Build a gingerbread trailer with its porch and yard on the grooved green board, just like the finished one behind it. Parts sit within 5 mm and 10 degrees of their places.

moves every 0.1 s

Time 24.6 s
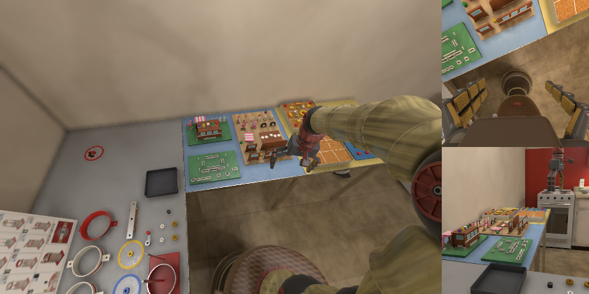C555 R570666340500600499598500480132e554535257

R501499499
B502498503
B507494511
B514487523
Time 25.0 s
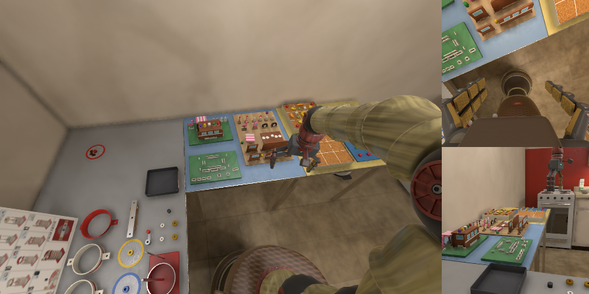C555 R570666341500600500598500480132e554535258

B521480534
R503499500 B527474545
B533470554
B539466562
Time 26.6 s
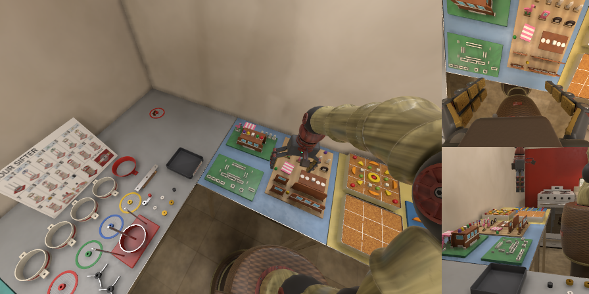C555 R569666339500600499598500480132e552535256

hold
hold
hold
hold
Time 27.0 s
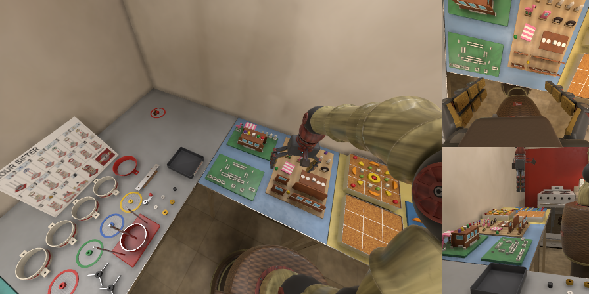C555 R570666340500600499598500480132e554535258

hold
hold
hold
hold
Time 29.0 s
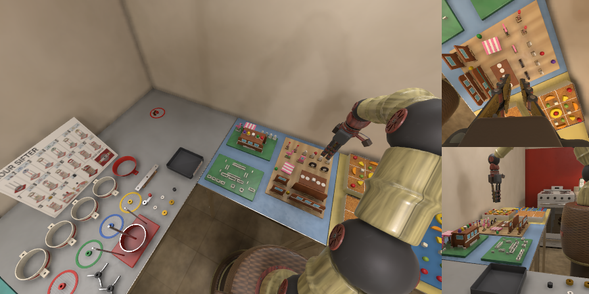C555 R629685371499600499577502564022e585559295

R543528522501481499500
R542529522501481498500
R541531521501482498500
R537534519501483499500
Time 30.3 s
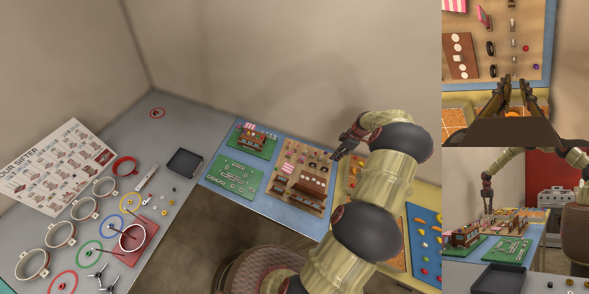C555 R656713385499600500545500589020e604589311

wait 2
R498496499
hold
R498496499
hold
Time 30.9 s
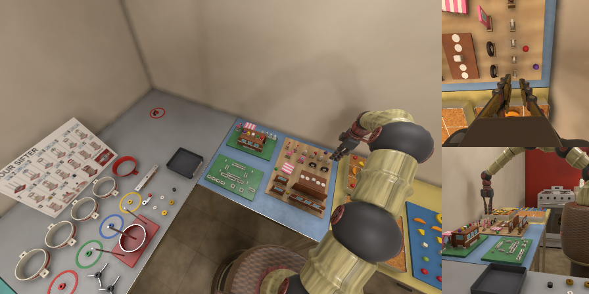C555 R656712385499600500545500589020e604588311

hold
R498502499
R496506499
R495509499
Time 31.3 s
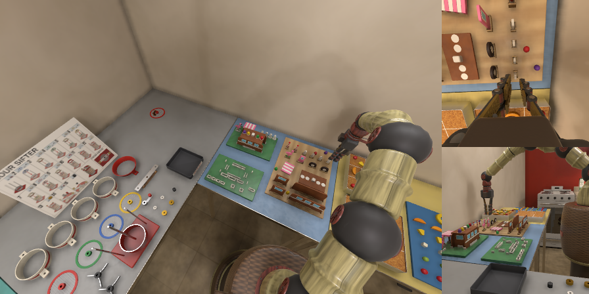C555 R655714385499600500545501589020e604589311

R496509500
R497511500
R498513499
R499515499
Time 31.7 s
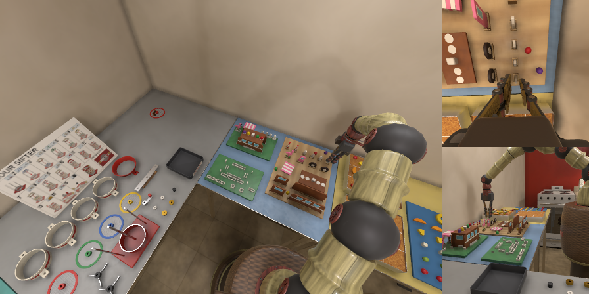C555 R654720385499600500545501589020e604592313

R499513499
R499508499
hold
hold
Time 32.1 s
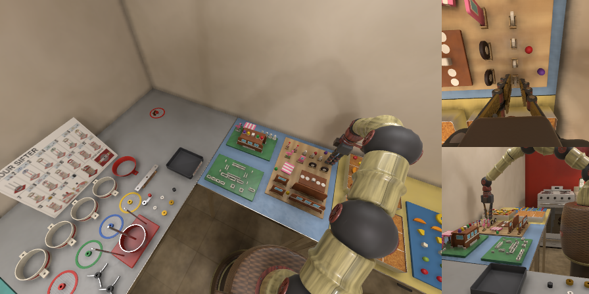C555 R655724385499600500545500589020e605594313

R498497499500499500487
hold
hold
hold
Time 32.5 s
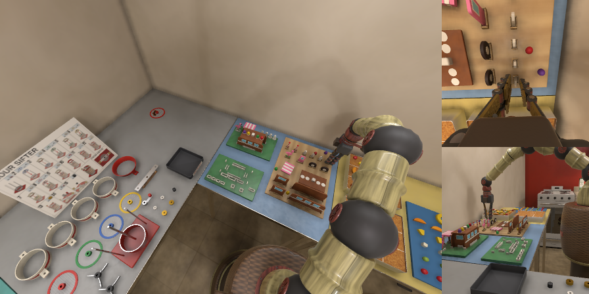C555 R654723385499600500544501590020e605594313

hold
hold
hold
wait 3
R499498499500500499497
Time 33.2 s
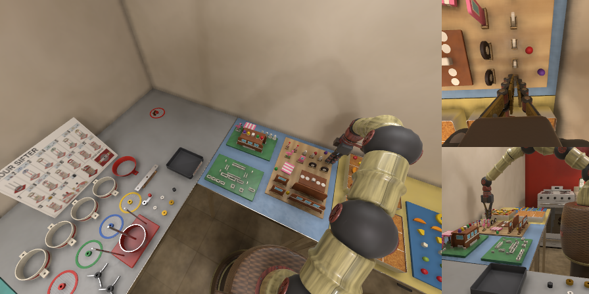C555 R654723385499600500544501590006e605594313

hold
hold
hold
hold
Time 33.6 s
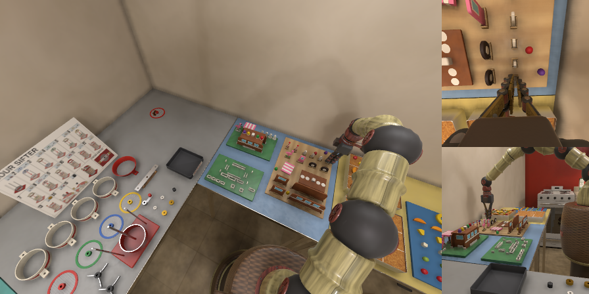C555 R654723385500600500544500590006e605594313

hold
hold
hold
R499490499
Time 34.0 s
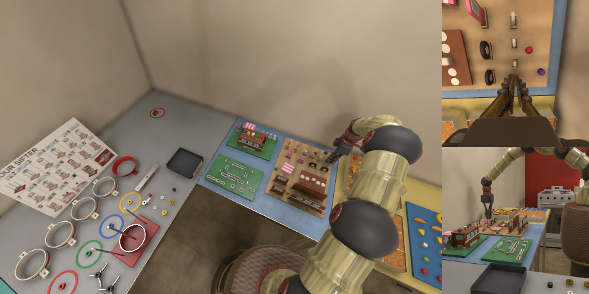C555 R654723385500600500544500590005e604594313

R499480499
R499467499
R496460498
R483462498
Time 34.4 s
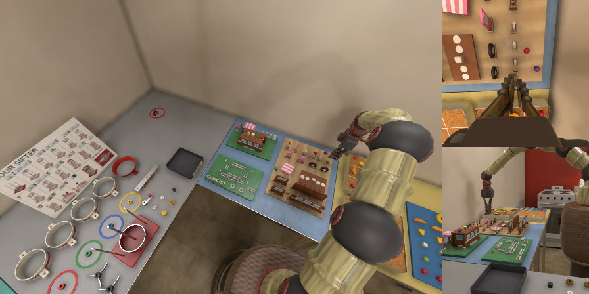C555 R654710385500600500544500590005e602587311

R467470495
R454479494
R448483493
R444487492
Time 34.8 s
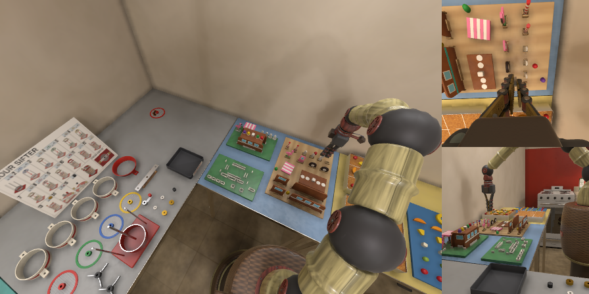C555 R635703383501600500544500590005e593575307

R444489492
R444491492
R443492492
R443493492
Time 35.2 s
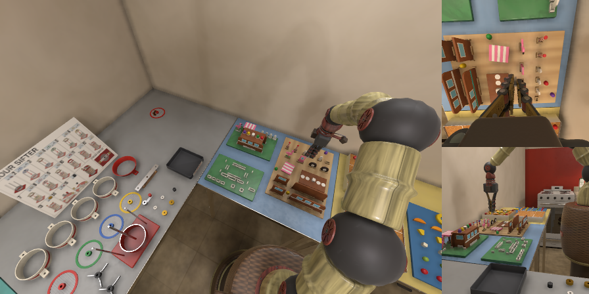C555 R612699379501600500544500590005e580566304

R443494492
R444495491
R444495492
R444496492
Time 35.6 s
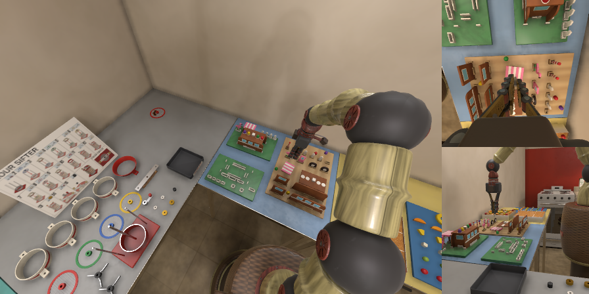C555 R590698376501600500544500590005e569559300

R444497491
R444497492
R444498492
R444499491
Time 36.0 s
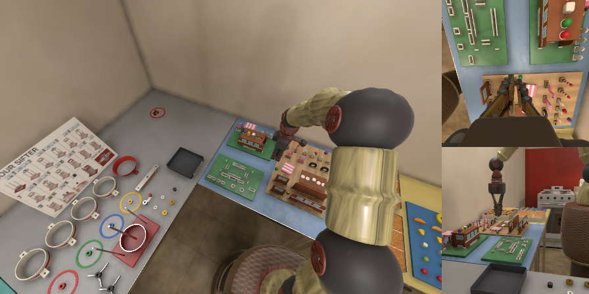C555 R566698373501600500544500590005e558556298

R445499492
R445499492
R445499492
R445500491500500502500
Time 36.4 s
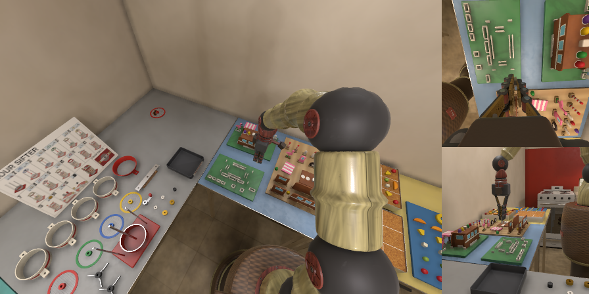C555 R544698370501600500544500590005e548554296

R445502491
R445503492
R445503492
R445504492
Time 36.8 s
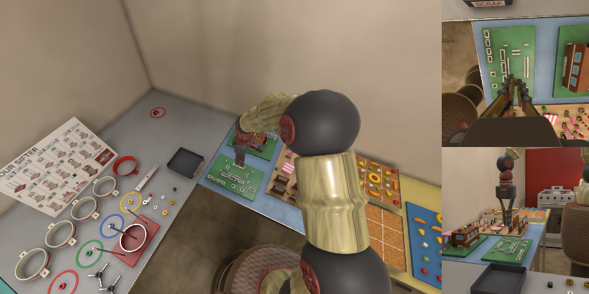C555 R521700367501600500544500590005e537555295

R445506492
R445507492
R446509492
R447513493
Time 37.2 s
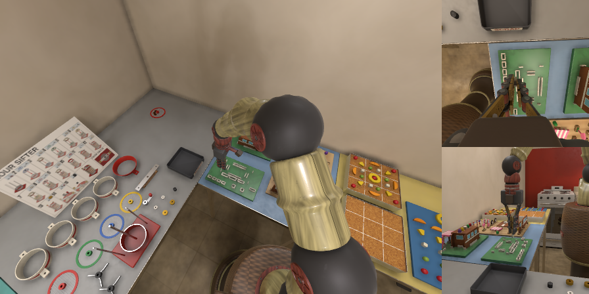C555 R498703364501600500544500590005e526557295

R451516493
R461520494
R474522496
R487520498
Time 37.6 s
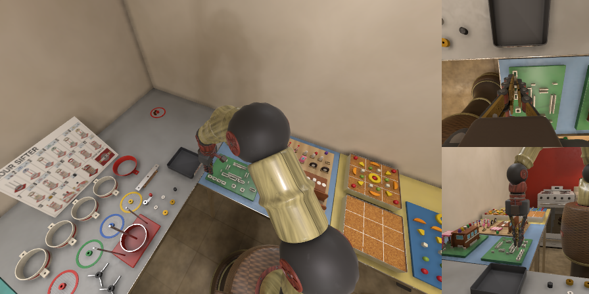C555 R485711362501600499544500590005e517564299

R496513499
R501505499
hold
hold
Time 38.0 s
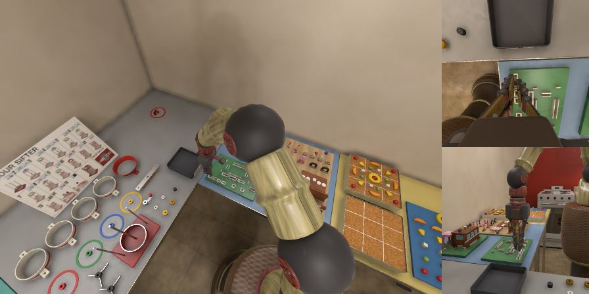C555 R484715362500600500544500590005e515566300

hold
hold
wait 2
R503499499
hold
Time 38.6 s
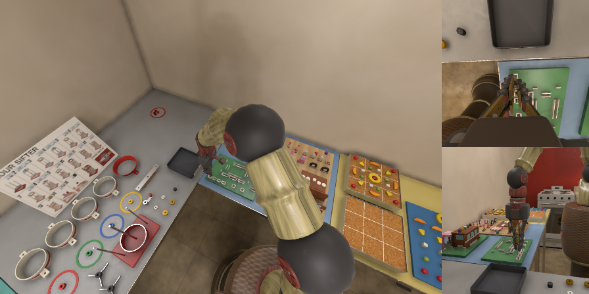C555 R484715362500600500544500590005e515566300

hold
hold
R501501498
R502505498
